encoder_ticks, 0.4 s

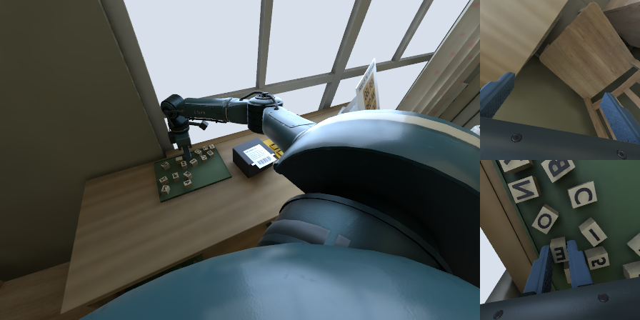R joints 70 38 -77 59 -103 82 139, 578 -323 810, 0 0 -100, -87 49 0, 20. L joints 105 29 -93 73 101 -98 44, 549 172 1050, 0 0 -100, 0 100 0, 110. Torso joints 368. Base. Head -50 45. Camera 82 -62 1298, 46 -54 -71, -76 -65 0
2850,2482,1168,2717,872,2986,3634,20,3241,2381,987,2874,3200,937,2546,110,368,0,0,2048,1483,2560

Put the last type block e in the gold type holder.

2854,2485,1169,2723,874,2993,3636,0,3241,2381,987,2875,3200,937,2546,110,368,0,0,2048,1483,2560
